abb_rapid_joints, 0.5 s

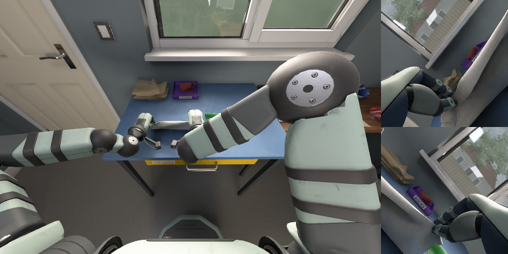R joints 138 -7 54 122 73 41 40, 517 -5 930, 59 3 -81, 81 5 59, 0, tips 13 33 105, 17 42 105, 4 43 105, -11 38 102. L joints 117 55 56 133 28 62 -46, 536 176 896, 59 -5 -80, -80 5 -59, 0, tips 13 -32 105, 18 -43 106, 4 -44 106, -11 -38 102. Torso joints 597. Base. Head 0 49. Camera 132 2 1328, 66 0 -75, 0 -100 0
T_ROB_R: MoveAbsJ [137.7,-7.3,53.6,122.3,72.9,40.8,40.0], vmax, fine, tool0;
T_ROB_R: g_MoveTo 0.0;
T_ROB_R: Set_thumb [13.0,32.8,104.9];
T_ROB_R: Set_index [17.2,42.0,105.4];
T_ROB_R: Set_middle [4.0,42.6,105.5];
T_ROB_R: Set_ring [-10.7,37.7,102.2];
T_ROB_L: MoveAbsJ [117.1,55.2,56.2,133.1,27.7,61.8,-45.8], vmax, fine, tool0;
T_ROB_L: g_MoveTo 0.0;
T_ROB_L: Set_thumb [13.4,-31.6,104.9];
T_ROB_L: Set_index [18.3,-42.8,105.7];
T_ROB_L: Set_middle [3.6,-43.9,105.6];
T_ROB_L: Set_ring [-10.8,-38.3,102.4];
Set_torso [597.2];
Set_base [0.0,0.0,0.0];
Set_head [0.0,48.7];

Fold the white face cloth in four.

T_ROB_R: MoveAbsJ [136.5,-3.9,56.4,123.8,68.2,32.7,34.0], vmax, fine, tool0;
T_ROB_R: Set_thumb [14.5,48.8,98.8];
T_ROB_R: Set_index [16.5,32.3,101.4];
T_ROB_R: Set_middle [4.1,38.5,103.4];
T_ROB_R: Set_ring [-10.8,37.7,102.2];
T_ROB_L: MoveAbsJ [120.8,49.6,59.1,133.0,51.8,49.8,-22.2], vmax, fine, tool0;
T_ROB_L: Set_thumb [14.4,-47.3,99.1];
T_ROB_L: Set_index [16.8,-32.5,101.6];
T_ROB_L: Set_middle [3.5,-38.8,103.6];
T_ROB_L: Set_ring [-10.7,-38.6,102.3];
Set_base [0.1,-0.1,0.0];
